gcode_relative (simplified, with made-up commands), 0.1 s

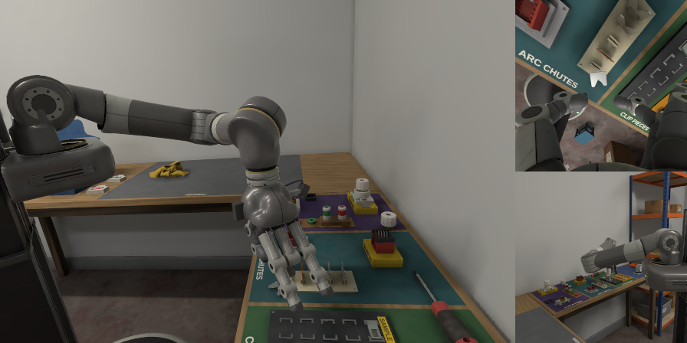R 351 -432 65, 0 -6 -100, -14 -99 6, 40, tips 0 -33 158, 30 122 159, 0 30 160, -30 122 159. Base. Camera 71 -812 414, 54 78 -30, 80 -59 -8

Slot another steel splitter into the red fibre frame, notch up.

G91 G1 X0.7 Y0.3 Z-5.9 A0.0 B0.0 C2.6 S39.9
